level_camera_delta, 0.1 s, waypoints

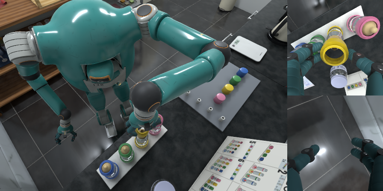R -505 1071 264, -20 86 -47, -91 -34 -25, 61, tips 0 -39 145, 12 39 146, -12 39 146. L 12 537 178, -1 100 0, 97 1 25, 44, tips 0 30 145, 12 -30 146, -12 -30 146. Base. Camera 1536, 3 86 51, 100 -3 0

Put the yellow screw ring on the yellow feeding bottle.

R500501501500500500499t500500500i500500500m500500500 L501538499500501500486t500482495i500515496m500515497 B500500500
